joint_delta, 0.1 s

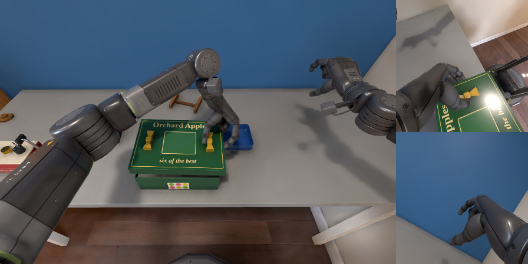R joints 60 75 -64 108 -11 -26 92, 600 -361 261, 78 8 -62, 62 6 78, 46, tips 15 -7 124, 21 68 125, 5 41 64, -10 38 59, -22 37 54. L joints 78 4 -68 66 94 -94 -19, 433 -59 146, -38 29 -88, 1 95 31, 49, tips 15 -11 124, 23 -74 125, 6 -76 125, -10 -43 56, -22 -42 51. Torso joints 284. Base. Head 0 46. Camera 97 -4 572, 66 0 -75, 0 -100 0

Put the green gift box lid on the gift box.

R499501501500499501501501t500500500i500499500m500500500r500500500l500500500 L491500498499492507498485t501487499i499506499m501506498r500501500l500500500 B500500500 E500500
